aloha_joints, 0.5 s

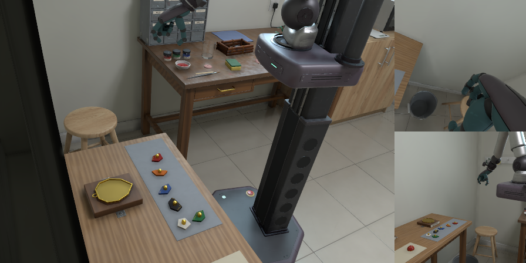R joints 13 19 -18 128 -83 -17 70, 441 -155 301, 0 0 -100, 98 -18 0, 37, tips 15 10 117, 16 80 113, 6 44 75, -10 40 66, -22 39 60. Torso joints 875. Camera 699 938 721, -29 -77 -57, -96 27 11
[0.233, 0.337, -0.310, 2.229, -1.446, -0.290, 1.221, 0.38, 0.015, 0.010, 0.117, 0.016, 0.080, 0.113, 0.006, 0.044, 0.075, -0.010, 0.040, 0.066, -0.022, 0.039, 0.060, 0.875]

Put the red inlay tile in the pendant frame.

[-0.210, 0.302, -0.114, 2.148, -1.076, 0.557, 1.864, 0.12, 0.017, 0.030, 0.106, 0.018, 0.066, 0.108, 0.006, 0.043, 0.075, -0.010, 0.041, 0.066, -0.021, 0.039, 0.060, 0.874]
